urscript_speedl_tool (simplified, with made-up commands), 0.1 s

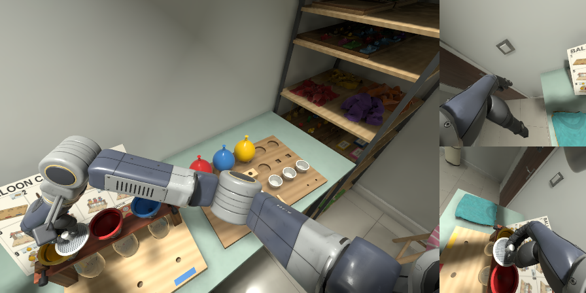R -347 452 174, 1 100 0, -98 1 -21, 6, tips 15 36 124, 24 59 126, 5 56 124, -10 43 56, -22 42 51. L -691 303 -45, 0 100 0, 87 0 -49, 96, tips 15 12 123, 21 -106 124, 4 -106 125, -13 -107 122, -28 -104 102. Base. Camera 1547, 0 70 71, 100 0 0

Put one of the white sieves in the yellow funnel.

right: speedl(in_tool([-0.020, 0.162, 0.033, 0.00, 0.00, 0.00]), a=5)
right: rq_move(255)
right: set_thumb([0.000, 0.000, 0.000])
right: set_index([0.000, 0.000, 0.000])
right: set_middle([0.000, 0.011, 0.008])
right: set_ring([0.000, 0.000, 0.000])
right: set_little([0.000, 0.000, 0.000])
left: speedl(in_tool([-0.002, -0.003, 0.001, 0.00, 0.00, 0.00]), a=5)
left: rq_move(0)
left: set_thumb([0.000, 0.000, 0.000])
left: set_index([0.000, 0.000, 0.000])
left: set_middle([0.000, 0.000, 0.000])
left: set_ring([0.000, 0.000, 0.000])
left: set_little([0.000, 0.000, 0.000])
set_base([0.000, 0.000, 0.00])
